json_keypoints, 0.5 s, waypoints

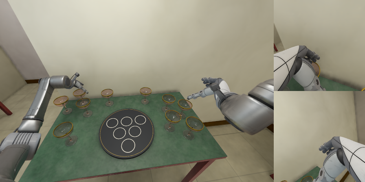R 565 -224 381, 70 41 -59, 65 -69 31, 104, tips 9 -10 133, 25 112 135, 7 113 135, -11 113 131. L 783 499 176, 42 -37 -83, -65 -76 0, 104, tips 9 10 133, 25 -112 135, 6 -113 135, -11 -113 131. Base. Camera 141 10 659, 80 9 -60, 11 -99 0
{"right": {"points": [480.8, -272.8, 451.2, 524.6, -181.5, 361.9, 605.7, -266.9, 400.1], "thumb": [8.8, -10.0, 133.1], "index": [24.9, 112.3, 134.9], "middle": [6.5, 112.7, 135.3], "ring": [-11.4, 113.1, 131.3]}, "left": {"points": [732.2, 542.8, 275.6, 742.7, 451.9, 176.4, 823.4, 545.6, 176.1], "thumb": [8.8, 9.9, 133.1], "index": [24.9, -112.5, 134.8], "middle": [6.5, -112.6, 135.3], "ring": [-11.4, -113.2, 131.3]}, "base": [0.0, 0.0, 0.000]}

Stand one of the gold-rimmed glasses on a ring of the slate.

{"right": {"points": [481.2, -272.8, 451.1, 525.1, -181.6, 361.8, 606.0, -266.9, 400.0]}, "left": {"points": [735.4, 596.3, 254.7, 752.0, 505.9, 155.8, 825.9, 605.1, 154.9]}}
